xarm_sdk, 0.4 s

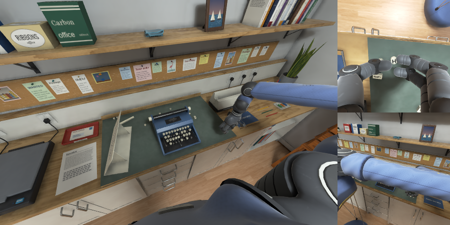R 487 -630 65, 0 1 -100, -4 100 1, 6, tips 0 -15 158, 15 15 161, -15 11 159. Base. Head -20 45. Camera 130 -38 799, 66 -24 -71, -34 -94 -1
arm.set_servo_cartesian([487.3, -629.8, 64.5, 179.6, 0.1, -177.7])
arm.set_gripper_position(32)
arm.move_thumb(0.0, -15.5, 158.5)
arm.move_index(15.2, 14.6, 160.9)
arm.move_middle(-15.2, 10.9, 158.9)
base.move(0.0, 0.0, 0.0)
head.move(-19.9, 45.0)

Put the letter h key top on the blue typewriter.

arm.set_servo_cartesian([500.7, -549.6, 78.1, 179.8, 0.1, -139.6])
arm.set_gripper_position(21)
arm.move_thumb(0.0, -14.5, 158.5)
arm.move_index(15.2, 11.6, 158.9)
arm.move_middle(-15.2, 11.9, 159.9)
head.move(-19.9, 44.9)
